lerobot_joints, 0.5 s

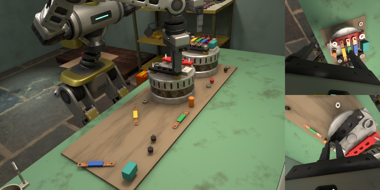R joints 125 7 -132 75 -45 70 172, 504 -55 992, 1 0 -100, -81 58 -1, 18. L joints 119 62 -103 112 -72 97 -69, 390 270 1032, 0 0 -100, 87 -48 0, 110. Torso joints 370. Base. Camera 890 -689 1338, -56 64 -52, 79 61 -10
{"right_j1.pos": 124.8, "right_j2.pos": 7.3, "right_j3.pos": -131.8, "right_j4.pos": 75.2, "right_j5.pos": -44.8, "right_j6.pos": 70.4, "right_j7.pos": 172.1, "right_grip.pos": 16, "left_j1.pos": 119.3, "left_j2.pos": 61.6, "left_j3.pos": -102.6, "left_j4.pos": 111.5, "left_j5.pos": -72.3, "left_j6.pos": 97.3, "left_j7.pos": -69.4, "left_grip.pos": 100, "t1.pos": 370.1, "forward.pos": 0.0, "left.pos": 0.0, "turn_left.pos": 0.0}

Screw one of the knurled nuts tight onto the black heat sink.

{"right_j1.pos": 124.7, "right_j2.pos": 7.2, "right_j3.pos": -131.8, "right_j4.pos": 75.2, "right_j5.pos": -44.8, "right_j6.pos": 70.1, "right_j7.pos": 172.2, "right_grip.pos": 30, "left_j1.pos": 119.3, "left_j2.pos": 61.6, "left_j3.pos": -102.6, "left_j4.pos": 111.5, "left_j5.pos": -72.3, "left_j6.pos": 97.3, "left_j7.pos": -69.4, "left_grip.pos": 100, "t1.pos": 370.0, "forward.pos": 0.0, "left.pos": 0.0, "turn_left.pos": 0.0}
